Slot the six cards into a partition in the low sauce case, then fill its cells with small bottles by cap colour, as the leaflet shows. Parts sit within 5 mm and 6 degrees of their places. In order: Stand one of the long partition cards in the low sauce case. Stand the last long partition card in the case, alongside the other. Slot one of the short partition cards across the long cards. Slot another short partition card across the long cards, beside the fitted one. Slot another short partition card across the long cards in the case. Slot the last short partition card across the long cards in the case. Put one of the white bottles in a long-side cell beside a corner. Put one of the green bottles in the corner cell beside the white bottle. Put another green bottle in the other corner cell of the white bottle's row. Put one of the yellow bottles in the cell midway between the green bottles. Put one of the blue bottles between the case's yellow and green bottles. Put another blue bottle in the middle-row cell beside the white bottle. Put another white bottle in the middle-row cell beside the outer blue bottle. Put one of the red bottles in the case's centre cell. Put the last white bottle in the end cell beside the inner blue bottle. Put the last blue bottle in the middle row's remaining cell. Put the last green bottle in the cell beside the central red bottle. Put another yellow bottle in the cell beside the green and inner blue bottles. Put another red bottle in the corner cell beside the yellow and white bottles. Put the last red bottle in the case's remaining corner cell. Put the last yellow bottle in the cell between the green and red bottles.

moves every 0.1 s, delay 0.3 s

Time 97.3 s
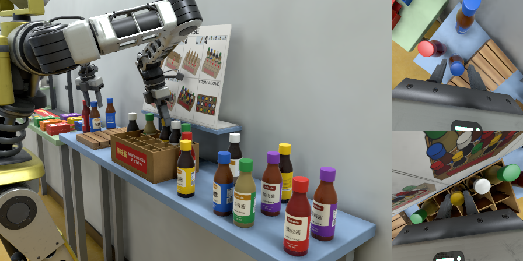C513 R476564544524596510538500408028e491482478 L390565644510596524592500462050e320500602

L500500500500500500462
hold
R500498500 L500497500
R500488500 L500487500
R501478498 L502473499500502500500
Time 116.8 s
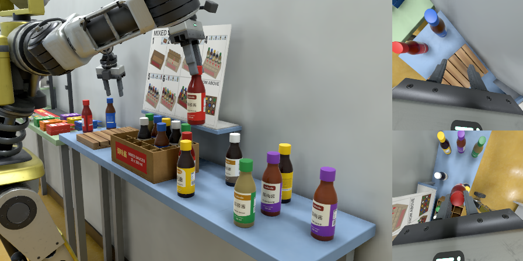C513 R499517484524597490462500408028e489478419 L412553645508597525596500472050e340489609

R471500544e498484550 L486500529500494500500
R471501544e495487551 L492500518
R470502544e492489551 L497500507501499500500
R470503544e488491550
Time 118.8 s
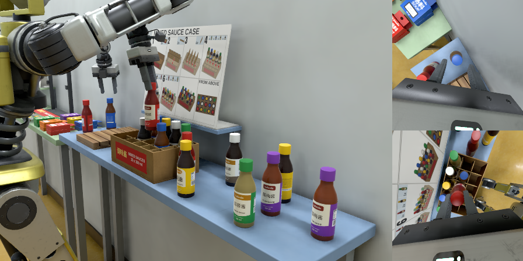C513 R466536535524597490462500408028e486469477 L401553669504597526599500487050e343491610

R500520500e500506505
R500523500
R499524500
R499526500
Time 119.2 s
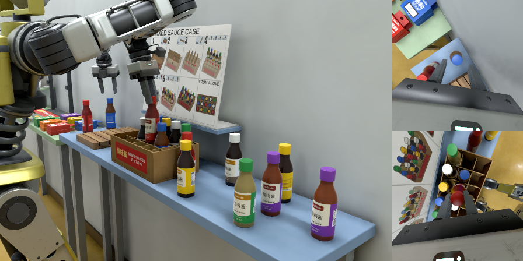C513 R466545535524597490462500408028e488474480 L401553669504596526599499487050e343491610

R500525500
R500522499
R500516500
R500511500
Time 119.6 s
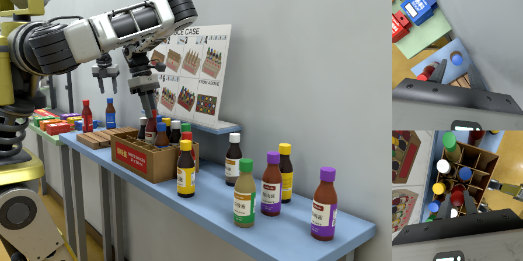C513 R466557535524597490462500408028e488479482 L401553669504597526599500487050e343491610

R500506500
hold
hold
R500501500500500500514
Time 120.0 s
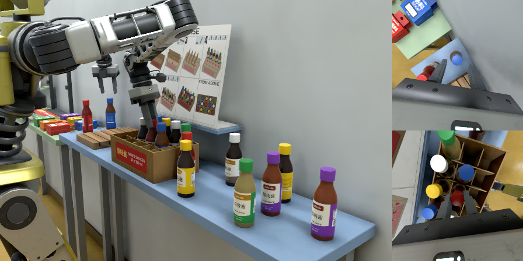C513 R466564535524597490462500408028e489483484 L401553669504597526599500487050e343491610

hold
hold
hold
R500494500
R500484500
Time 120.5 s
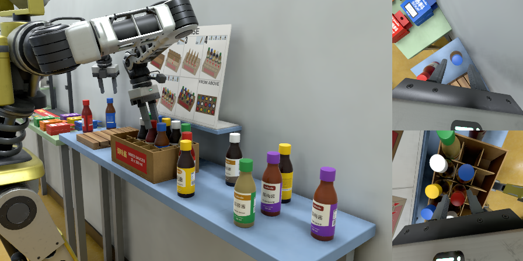C513 R466564535524597490462500408042e489484484 L401553669504596526599499487050e343491610

R503477497500497500500
R508477492500493500500
R518481485500489500508
R528485477500485500500
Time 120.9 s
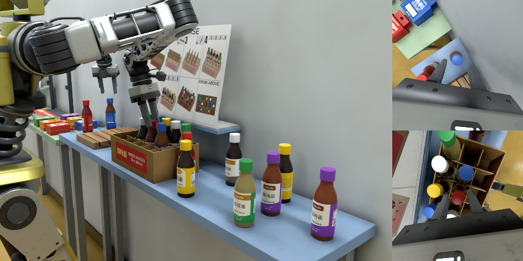C513 R466561535524597490462500408042e489482484 L401553669504597526599500487050e343491610

R534489472500483500500e513493453
R535493470499482500500 Le500503501
R535495470499482499500
R536497469500482500500
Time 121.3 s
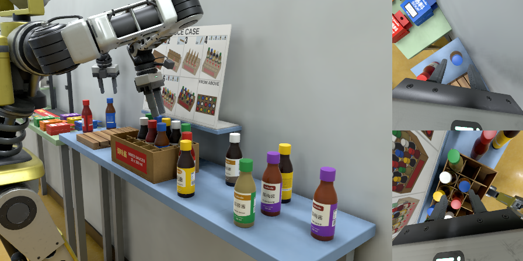C513 R473552529525597495477501403050e492478471 L401554669504597526599499487050e343491610

R536498469500482500500
R536498470500482500500
R537498471499482499500
R538499472499482499500
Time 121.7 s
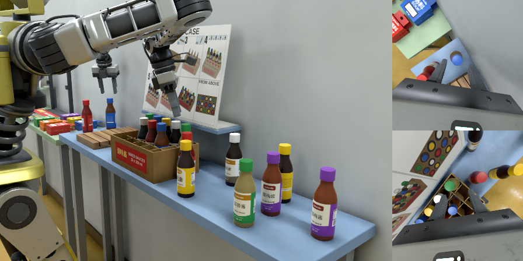C513 R489550516526597502504500400050e496478448 L401554669504597526599499487050e343491610

R539499475499482500500
R539498478500482500500e491509471
R538500484500483500500
R535503491500485499500
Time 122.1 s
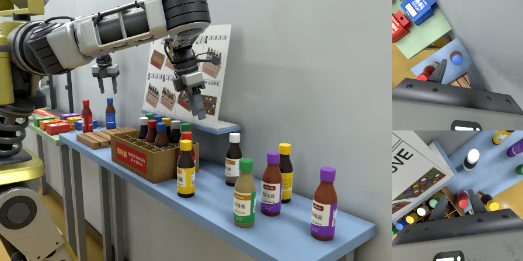C513 R505549503525597508531500405050e494484427 L401553669504597526599499487050e343491610

R526508496499488499500
R515512499499491499500
R507511500500495500500
R503505500500498500500
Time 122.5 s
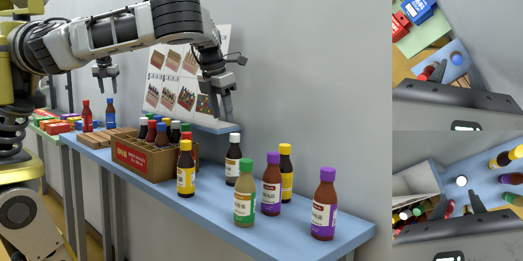C513 R521550495522597514554501416050e491488418 L401553669504596526599499487050e343491610

hold
R499500500
hold
R501505500
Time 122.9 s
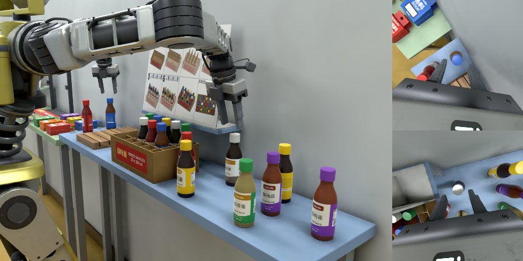C513 R526553495520597516561500421050e492490418 L401553669504596526599500487050e343491610

R503512501
R504518503
R505519503
R504518503
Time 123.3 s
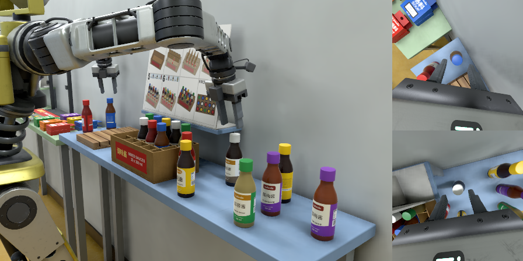C513 R525554495521597516561500421050e492490418 L401553669504596526599499487050e343491610

R503516502
R502511502
R501505501
hold
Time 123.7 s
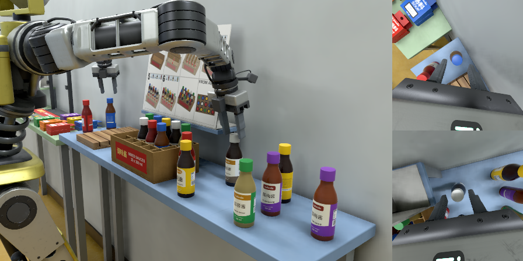C513 R527562496521597515561500421050e493492421 L401553669504596526599500487050e343491610

hold
hold
R500500500501500500460
R500500500501500500460
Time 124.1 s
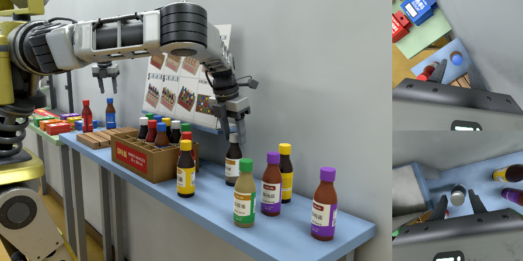C513 R528565496521597515561500421050e494493422 L401553669504596526599499487050e343491610

R500500500500500500460
R500500500499500500471
R500498500
R500487500500500500500
R500473500e497490497
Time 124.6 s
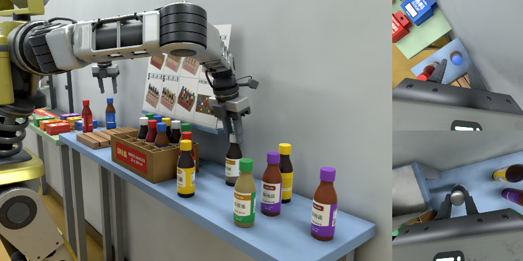C513 R528565496521596516561500421028e494493422 L401553669504596526599499487050e343491610

R498459501e496486496
R497450501e495485495
R495446501e495485496
R492447501e495484497
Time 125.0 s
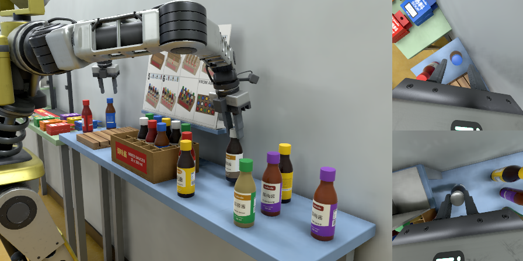C513 R528560496521597516561500421028e493491421 L401553669504596526599500487050e343491610

R486449502
R480452504
R473464505
R466476506
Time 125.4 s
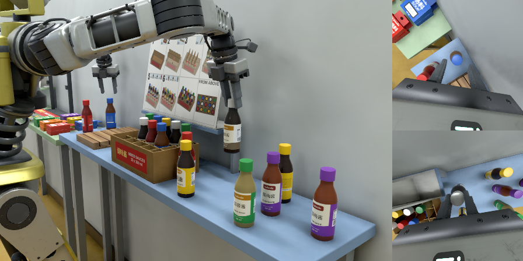C513 R526538496521597516561500421028e491484419 L401553669504596526599500487050e343491610

R458486508
R453492512
R452495518e499483515
R453495523e500479523
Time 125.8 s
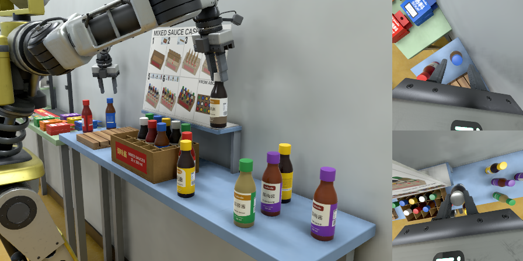C513 R514522499521597516561500421028e490479420 L401553669504597526599500487050e343491610

R457497526e501479529
R464501526e501482531
R476507519
R487511510
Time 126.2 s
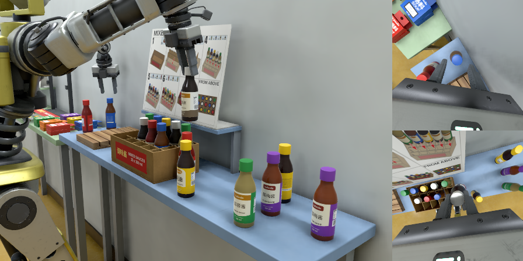C513 R494519506521596516561500421028e489472426 L401553669504596526599500487050e343491610

R495508504
hold
hold
hold
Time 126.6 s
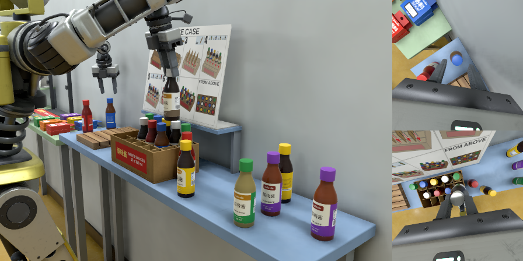C513 R483522514521597516561500421028e490468436 L401554669504597526599500487050e343491610

R500510500
R500522499
R500531499
R500534500
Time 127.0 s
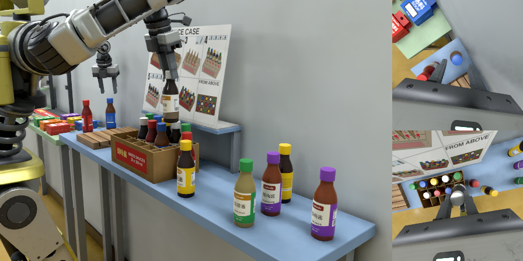C513 R482523515521596516561500421028e490468436 L401553669504597526599499487050e343491610

R500530500e504509505
R500524499e503507503
R500520500e503506504
R500520500
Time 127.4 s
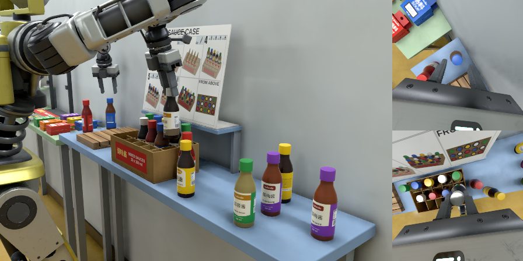C513 R482537515521597516561500421028e493473438 L401553669504597526599500487050e343491610

R500521500
R499523499 L500502500
R499525499 L500509502
R500526500 L500516504
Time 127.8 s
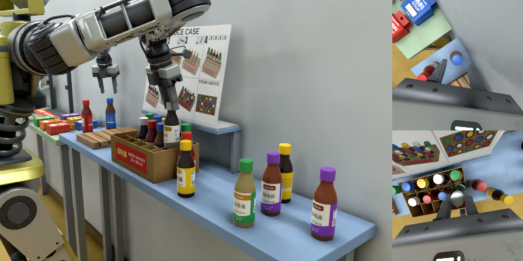C513 R483547515521596516561500421028e494476440 L401553669504596526599499487050e343491610

R500524500 L500520504500500501500
R500519500 L500519504
R500514500e501504506 L500517504500500500500
R499509500 L500514504
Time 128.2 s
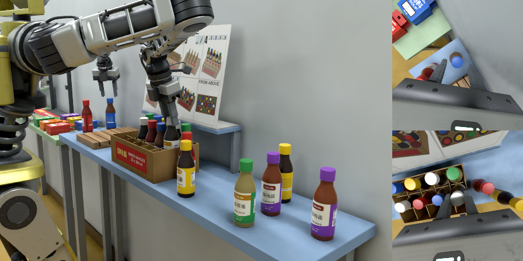C513 R483558515521597516561500421028e496481442 L401558670504597526599500487050e344493610

L500508502
hold
R500500499500500500500
hold
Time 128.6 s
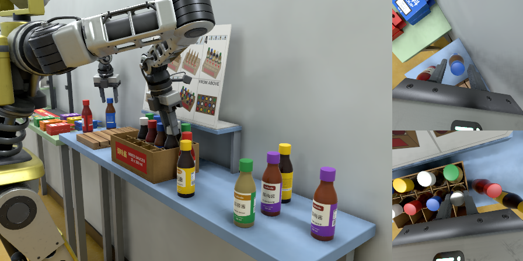C513 R483564515521596516561500421028e497484444 L401565672503597526599500487050e347495611

R500501500500500500514 L499500500500500500460
L500500500500500500460
L500500500500500500460
hold
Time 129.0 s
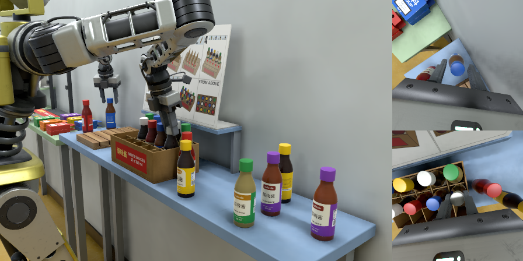C513 R483564515521596516561500421029e497484444 L401565672503597526599500487050e347495611

R500498500 L500498500
R500488500 L501492499
R501478498500501500500 L503483495
R504474492500503500500 L508479483
R509475484500505500508 L513478470
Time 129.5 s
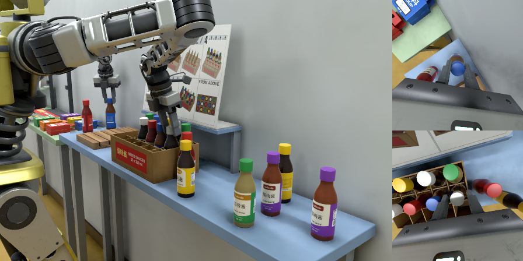C513 R483564515521596516561500421042e497484444 L401565672503597526599500487029e347495611

R516480471500507500500 L517479461
R522487460500508500500e489505450 L519481456e493490497
R525493455500508500500 L520482454e498489498
R525497454500508500500 L520483454
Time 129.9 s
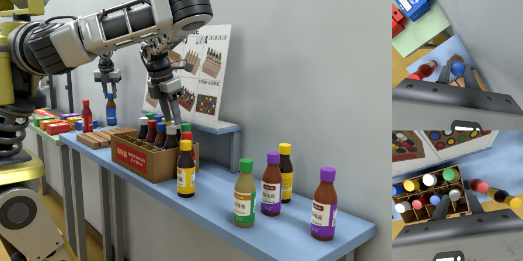C513 R484554511522596515558500418051e495480437 L404558665503597526599500487029e344493610

R525500454499508500500 L520484454
R525502454499509500500 L521485453
R525503454499509500500 L521485453
R526503454499509499500 L520484453e516486499
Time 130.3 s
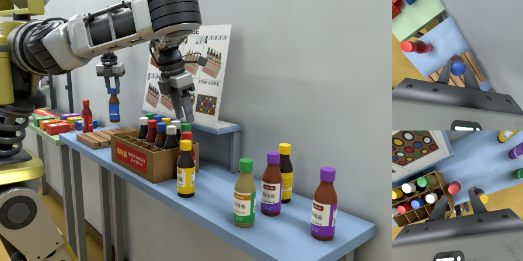C513 R494550493523596513548501412050e489486414 L412550645503596526599500487029e342488609

R526503454500509499500 L520484454e519483498
R526504454500509500500 L520485454
R526504454499509500500 L521485453
R525504454499508500500 L520485454
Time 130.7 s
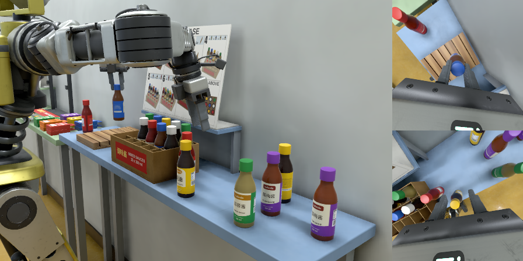C513 R505551473524597510536500407050e477499396 L421544625503597526599500487029e347484609

R524504454500508500500 L520485454
R523503457500508500500 L520485454e532481491
R519502466499507499500 L521484453e534480488
R513502477499505499500 L521484454e535483486
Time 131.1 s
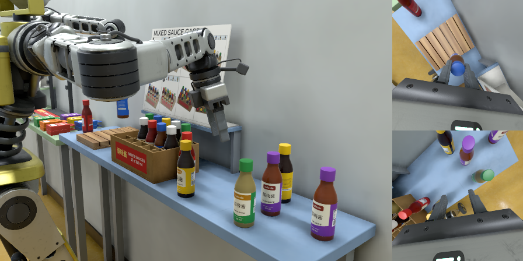C513 R516552452525597507524501403050e465510387 L429537604503597526599500487029e358477608

R506501489 L520485454e535484483
R502500497 L520485455e535483480
L520485455e534484478
L519485457e532487477
